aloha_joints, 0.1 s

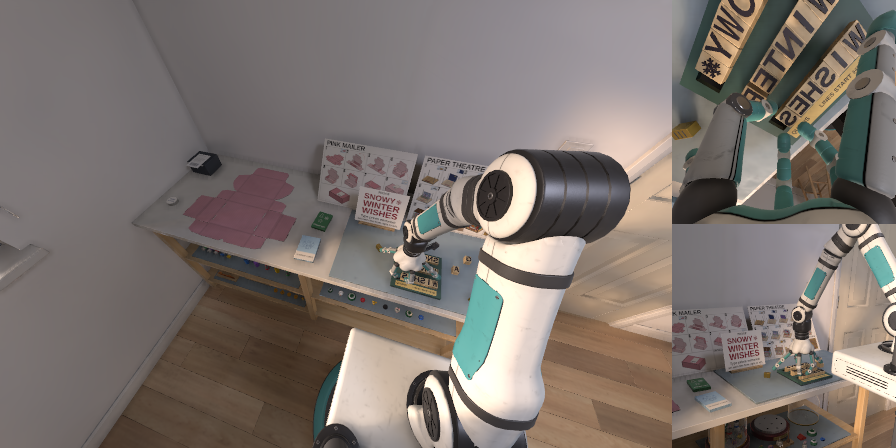R joints -14 27 127 -10 28 -142, 458 77 54, 0 -8 -100, -96 28 -2, 36, tips 0 -26 147, 110 -36 132, 16 21 146, -15 21 146, -113 -37 129. Torso joints 688. Base. Camera 14 210 828, 59 19 -78, 30 -95 0
[-0.238, 0.474, 2.210, -0.168, 0.486, -2.472, 0.23, 0.000, -0.026, 0.147, 0.110, -0.036, 0.132, 0.016, 0.021, 0.146, -0.015, 0.021, 0.146, -0.113, -0.037, 0.129, 0.688, 0.000, 0.000, 0.000]

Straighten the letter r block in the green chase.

[-0.205, 0.478, 2.147, -0.075, 0.527, -2.613, 0.23, 0.000, -0.026, 0.147, 0.114, -0.036, 0.128, 0.016, 0.021, 0.146, -0.015, 0.021, 0.146, -0.113, -0.037, 0.128, 0.688, 0.000, 0.000, 0.000]
